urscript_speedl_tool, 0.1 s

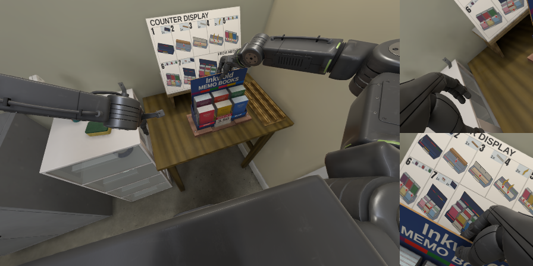R 87 379 547, -29 96 2, -30 -11 95, 1, tips 12 30 104, 19 43 106, 6 44 105, -8 33 52, -17 32 46. L -201 413 297, 0 100 0, 43 0 -91, 48, tips 13 -9 105, 20 -69 106, 6 -69 106, -8 -34 55, -18 -33 50. Base. Head -15 57. Camera 591, 0 84 54, 100 0 0

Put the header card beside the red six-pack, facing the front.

speedl(in_tool([0.000, 0.000, 0.000, 0.00, 0.00, 0.00]), a=5) # right
rq_move(243) # right
set_thumb([0.000, 0.000, 0.000]) # right
set_index([0.008, 0.038, 0.009]) # right
set_middle([0.000, 0.021, 0.000]) # right
set_ring([0.000, 0.000, 0.000]) # right
set_little([0.000, 0.000, 0.000]) # right
speedl(in_tool([0.000, 0.000, 0.000, 0.00, 0.00, 0.00]), a=5) # left
rq_move(103) # left
set_thumb([0.000, 0.000, 0.000]) # left
set_index([0.000, 0.000, 0.000]) # left
set_middle([0.000, 0.000, 0.000]) # left
set_ring([0.000, 0.000, 0.000]) # left
set_little([0.000, 0.000, 0.000]) # left
set_base([0.000, 0.000, 0.00])
set_head([0.00, 0.00])
